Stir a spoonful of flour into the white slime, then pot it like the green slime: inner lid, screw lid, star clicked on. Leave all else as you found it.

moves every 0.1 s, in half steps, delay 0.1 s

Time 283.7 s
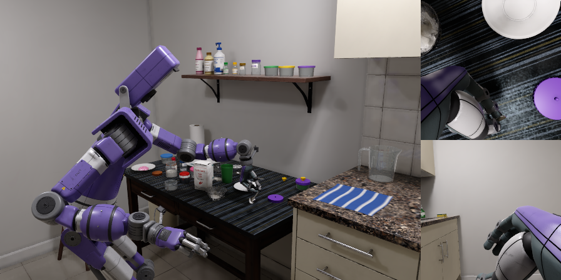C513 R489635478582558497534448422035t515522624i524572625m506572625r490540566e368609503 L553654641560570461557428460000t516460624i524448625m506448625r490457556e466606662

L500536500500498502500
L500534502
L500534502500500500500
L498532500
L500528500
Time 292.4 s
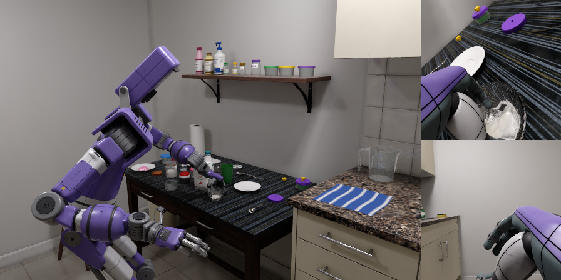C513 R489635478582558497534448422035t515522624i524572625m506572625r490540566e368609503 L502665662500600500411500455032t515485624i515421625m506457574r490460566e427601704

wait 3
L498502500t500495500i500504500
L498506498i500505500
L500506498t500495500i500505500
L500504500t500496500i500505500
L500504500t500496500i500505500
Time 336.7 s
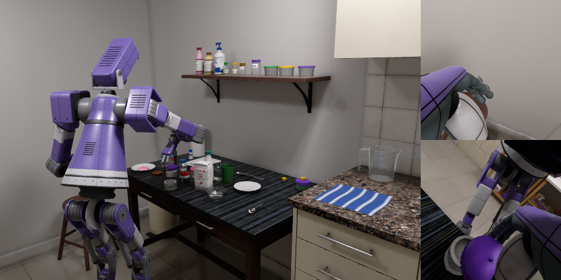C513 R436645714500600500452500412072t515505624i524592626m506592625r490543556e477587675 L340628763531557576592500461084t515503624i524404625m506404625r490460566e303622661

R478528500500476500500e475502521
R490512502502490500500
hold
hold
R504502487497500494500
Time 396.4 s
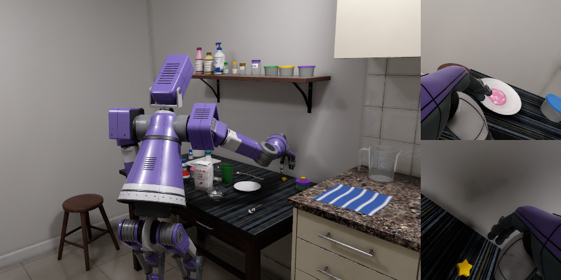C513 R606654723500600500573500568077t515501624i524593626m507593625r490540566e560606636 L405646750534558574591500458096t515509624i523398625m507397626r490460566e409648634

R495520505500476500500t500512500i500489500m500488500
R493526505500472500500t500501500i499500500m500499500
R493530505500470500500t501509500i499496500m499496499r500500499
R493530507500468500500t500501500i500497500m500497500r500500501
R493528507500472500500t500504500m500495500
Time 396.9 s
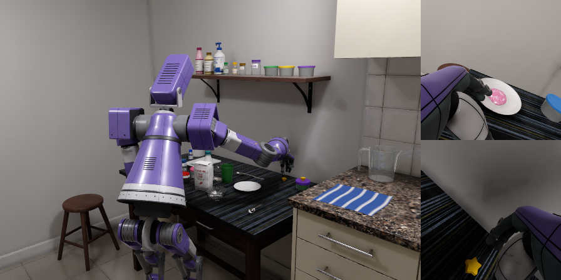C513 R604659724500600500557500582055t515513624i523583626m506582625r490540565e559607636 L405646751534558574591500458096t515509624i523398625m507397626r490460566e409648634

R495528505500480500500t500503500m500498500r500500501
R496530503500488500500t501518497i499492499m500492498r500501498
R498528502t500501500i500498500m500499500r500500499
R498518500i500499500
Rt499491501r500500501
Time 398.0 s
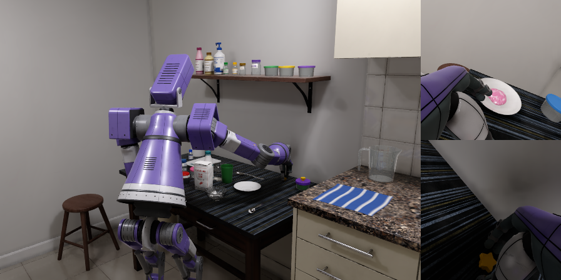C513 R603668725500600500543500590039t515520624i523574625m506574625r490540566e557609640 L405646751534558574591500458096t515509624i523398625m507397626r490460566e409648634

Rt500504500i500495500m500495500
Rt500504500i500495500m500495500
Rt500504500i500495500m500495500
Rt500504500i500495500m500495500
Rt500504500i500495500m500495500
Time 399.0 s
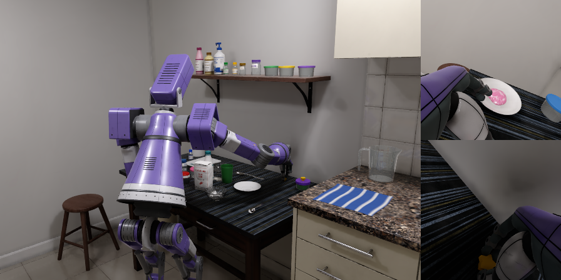C513 R603668725500600500543500590020t515527625i524562626m506561626r490540566e557609640 L405646751534558574591500458096t515509624i523398625m507397626r490460566e409648634

Rt501515496i499494498m499495498r500500497
Rt501515496i499492498m500493497r500500497
Rr500500497
Rm500492497r500500497
Rt502516496i498491497r500501497
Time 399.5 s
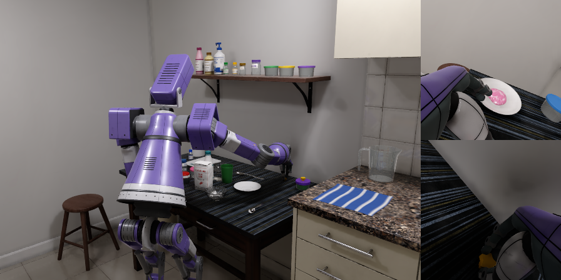C513 R603668725500600500543500590017t515530624i524561626m507562625r490540561e557609640 L405646751534558574591500458096t515509624i523398625m507397626r490460566e409648634

R500498500t502517495 L498500500
R500476500r500501497 L477498498e467504500
R498450500 L452496494e427506500
R487428504t502518495i498491497r500501498 L425496491500498500500e388502497
R471416507500498500500t502518494m500492496 L409498489e361490494
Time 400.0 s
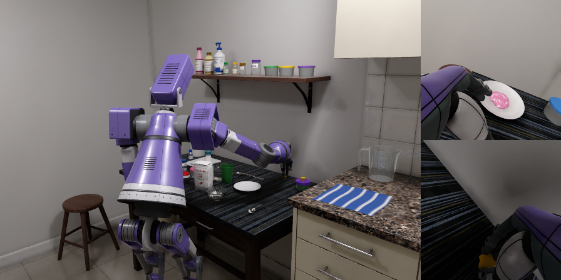C513 R603662725500600500543500590017t515529624i524561626m506561625r490541557e558607638 L400646750534558574591500458096t515509624i523398625m507397626r490460566e401648634

R461404511t502520494i498490497m499491496r500502499 L405498490e368480488
R457400511500498500500i498489496 L409496491500498500500e404478484
R455402512 L432496494
R451404512500496502500m500491496 L452498494
R443410510 L475500496
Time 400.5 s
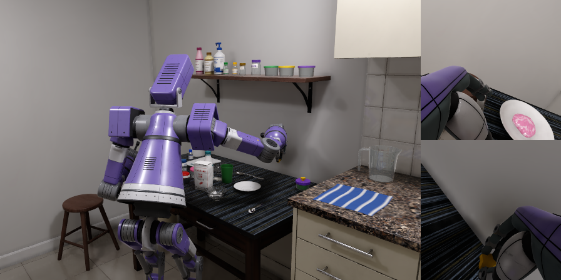C513 R593637728501600500542500591016t515530624i524561626m505561625r490544555e563600635 L377645748533557575592500460096t515509624i523398625m507397626r490460566e373644631

R432418508
R418426506500498500500
R409442504498496500500
R401458501
R394472498
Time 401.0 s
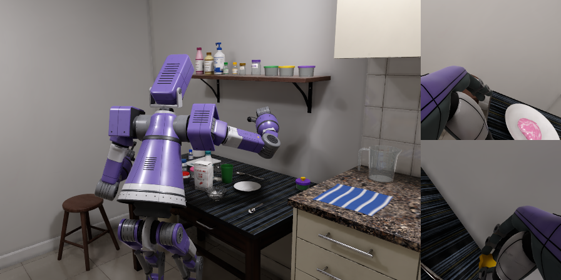C513 R573615730500600500539500592016t515530624i524561626m506561625r490544555e563596638 L374645747533558575592500460096t515509624i523398625m507397626r490460566e371643631

R392482496500498500500e492506522
R391492494500496502500
R389496491
R393498490
R390498487500498500500
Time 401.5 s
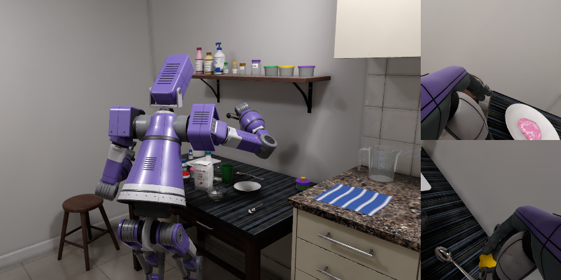C513 R543611728500600500537500593016t515530624i524561626m506561625r490544555e560599645 L374645747533558575592500460096t515509624i523398625m507397626r490460566e371644631

R390498485500496500500e471512546
R391500480e477494545
R391502478498498500500e484476547
R390504476e485466551
R392504474498498502500e481464554
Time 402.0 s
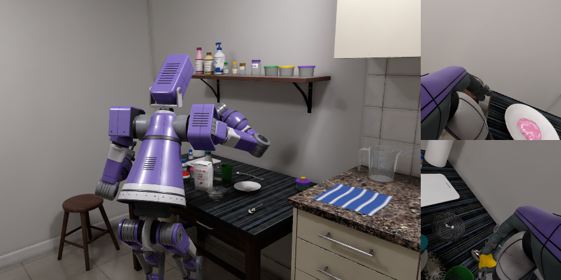C513 R513611724501600501536499593016t515530624i524561626m506561625r490544555e554599657 L374645747533558575592500460096t515509624i523398625m507397626r490460566e371643631

R396508471498496502500e471464558
R395512469e462464561
R397518469e452464563
R399528469500498502500e447464560
R403538468e441468559
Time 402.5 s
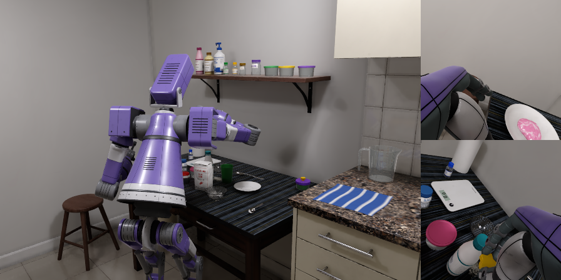C513 R484614716500600500534500594016t515530624i524561626m506561625r490544555e544589674 L374645747533558575592500460096t515509624i523398625m507397626r490460566e371643631

R407546467498498500500e433472556
R411556467498498500500e428470553
R417564466e427474547
R425572466500496502500e421482538
R429576468e418488532
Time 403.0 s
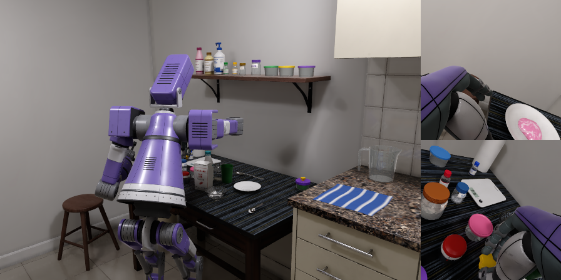C513 R459628707500600500532500595016t515530624i524561626m506561625r490544555e526581689 L374645747533558575592500460096t515509624i523398625m507397626r490460566e371644631

R436580469e421514524
R445574473498498500500e431540512
R455558477e448542505
R469540483
R484520493
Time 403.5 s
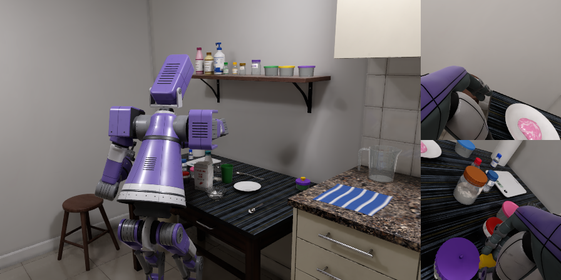C513 R442647699500600500530500595016t515530624i524561626m506561625r490544555e506586695 L374645747533558575592500460096t515509624i523398625m507397626r490460566e371644631

hold
hold
hold
R493506516t503533486i497483493m500485493r500499501
R483512531t506547473i496475488m499477487
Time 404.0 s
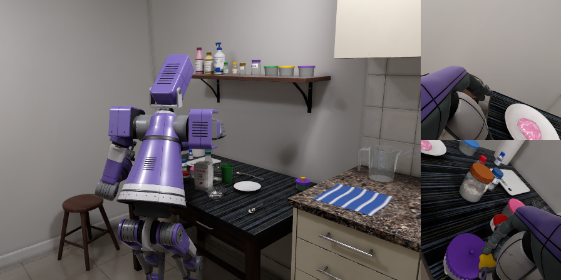C513 R440650699500600500530500595016t515530624i524561625m506561625r490544555e504588694 L374645747533558575592500460096t515509624i523398625m507397626r490460566e371644631

R483516531t507549470i496473487m498476486
R488518522t508549470i495472487m498475486
R494516511i496472486m498474485
R498512502
R500512500i494472486r500501499
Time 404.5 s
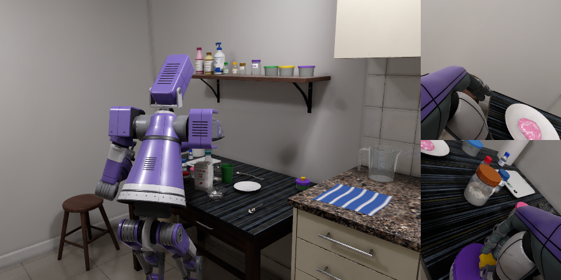C513 R437654705500600499530500595014t514531624i524561626m507561625r490543556e501590694 L374645747533558575592500460096t515509624i523398625m507397626r490460566e371644631

R500512500
hold
R500502500
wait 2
R500506500
R500512500
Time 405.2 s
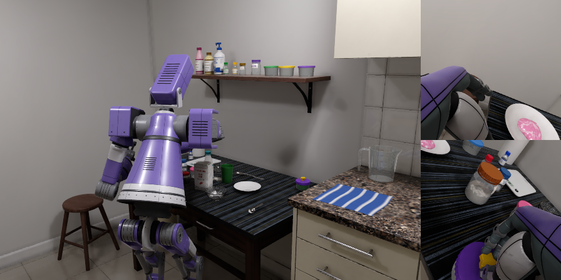C513 R437656705500600500530500595014t514531624i524560625m507561625r490544555e501591694 L374645747533558575592500460096t515509624i523398625m507397626r490460566e371644631

R500516500
R500520500
R500524500
R502526500
R502526500
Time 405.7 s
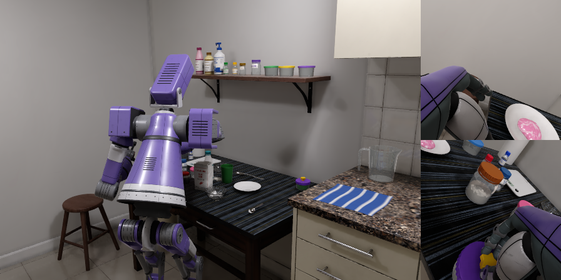C513 R437657705500600501530500595014t513531624i524559625m507561624r490544555e501592694 L374645747533558575592500460096t515509624i523398625m507397626r490460566e371644631

R502526498t509550469i495475487
R502526498m498476487
hold
R502526498
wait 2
R502512500500500500500t504529489i498487495m500487495
R500502500t501500500i500499500m500499500
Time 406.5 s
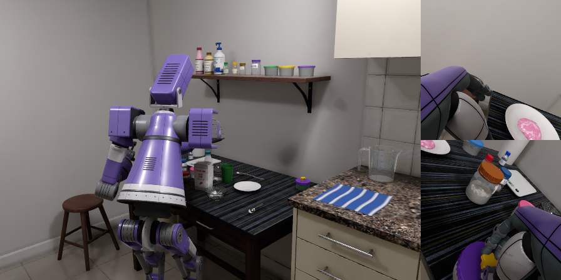C513 R437657705500600501530499595014t513530624i524559625m506560624r490544555e501592694 L374645747533558575592500460096t515509624i523398625m507397626r490460566e371644631

R500500500t500499500i500501500m500501500
Rt500499500i499502500
Rt500500499i499502500m500502500
R500498500t500499499i500502500m500502500
R500488500t501493499i500509500m500510500r500498504
R500476498t502490500i500515500m500515501r500499505
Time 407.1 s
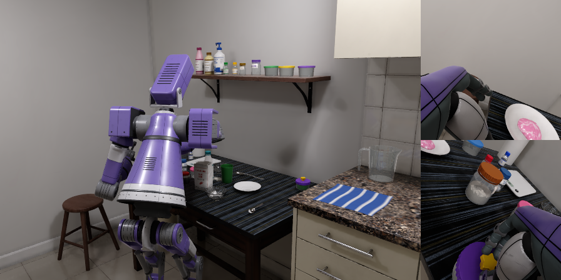C513 R437657705500600501530499595021t513527624i524562625m506563624r490544555e501592694 L374645747533558575592500460096t515509624i523398625m507397626r490460566e371644631

R501456496t502493501i500511500m500510501r500499505e501474506
R503436493t501498501i500505500m500503501r500499505e503464508
R504420485r500499505e500444510
R506418477r500499504e494416513
R506430479e492412510
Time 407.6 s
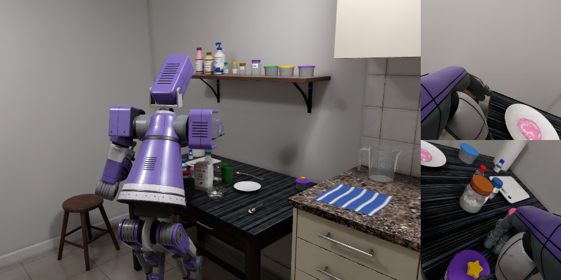C513 R437643703499600501530499595041t515519624i524575625m506575625r490541563e502584695 L374645747533558575592500460096t515509624i523398625m507397626r490460566e371643631

R504454485r500499501e492434503
R501474492e494462501
hold
hold
hold
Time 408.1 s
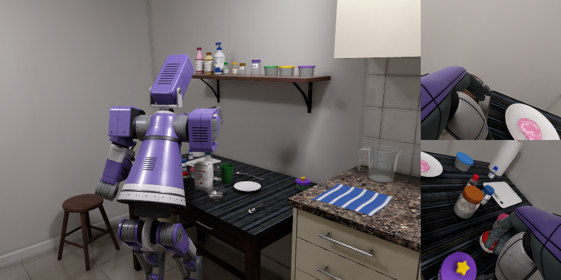C513 R438631699499600501530499595040t515519624i524575625m506574625r490540566e501569697 L374645747533558575592500460096t515509624i523398625m507397626r490460566e371644631

hold
hold
hold
hold
hold
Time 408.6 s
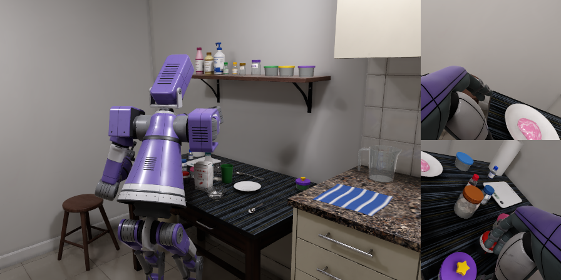C513 R438631699500600501530499595040t515519624i524575625m506574625r490540566e501569697 L374645747533558575592500460096t515509624i523398625m507397626r490460566e371644631

hold
hold
hold
hold
hold
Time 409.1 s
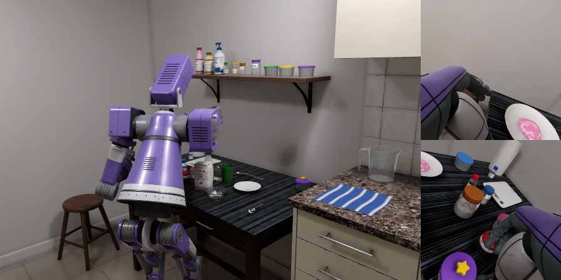C513 R438631699500600501530499595040t515519624i524575625m506574625r490540566e501569697 L374645747533558575592500460096t515509624i523398625m507397626r490460566e371644631

done
